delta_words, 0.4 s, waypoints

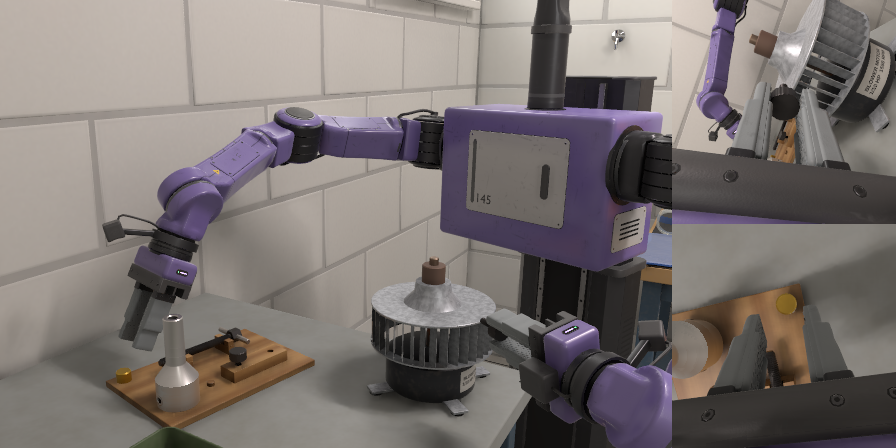R -283 370 816, -34 88 -32, -68 0 73, 33. L 195 301 673, -42 0 91, 19 98 9, 23. Camera 440, 0 24 97, 100 0 0

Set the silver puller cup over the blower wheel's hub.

R left 17 down 39 near 13 tipaway 0 L right 0 tipaway 0 close 23
